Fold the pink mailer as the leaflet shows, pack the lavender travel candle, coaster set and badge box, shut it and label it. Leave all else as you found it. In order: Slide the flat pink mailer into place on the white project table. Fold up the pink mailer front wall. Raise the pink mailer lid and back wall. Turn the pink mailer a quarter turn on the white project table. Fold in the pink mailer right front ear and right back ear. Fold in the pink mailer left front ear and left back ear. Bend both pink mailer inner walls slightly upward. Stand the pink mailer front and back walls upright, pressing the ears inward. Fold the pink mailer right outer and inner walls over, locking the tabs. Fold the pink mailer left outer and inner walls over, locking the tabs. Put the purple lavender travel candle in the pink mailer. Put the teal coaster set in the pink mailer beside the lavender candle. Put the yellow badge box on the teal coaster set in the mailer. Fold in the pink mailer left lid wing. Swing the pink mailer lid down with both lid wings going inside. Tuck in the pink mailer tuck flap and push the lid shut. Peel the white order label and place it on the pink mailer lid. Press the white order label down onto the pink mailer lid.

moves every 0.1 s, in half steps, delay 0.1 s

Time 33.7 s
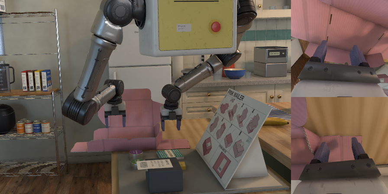C510 R527615666498598517599500511064e596526671 L459604646499599511599500511063e435565564

R532516469484500498500 L408494436526500502500
R520520457480500497500 L413500433523500503500
R511528463482500497500 L431512419516500502500
R508532473488500499500 L457524409512500501500
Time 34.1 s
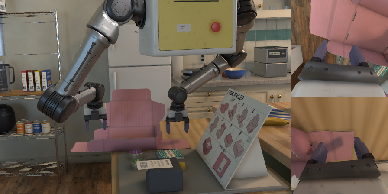C510 R534618660499600506599500511078e602527670 L439603633497596529599500511063e422555540

R505522484493500500500e494508495 L478534397
L489536400
L495522441
L499508482
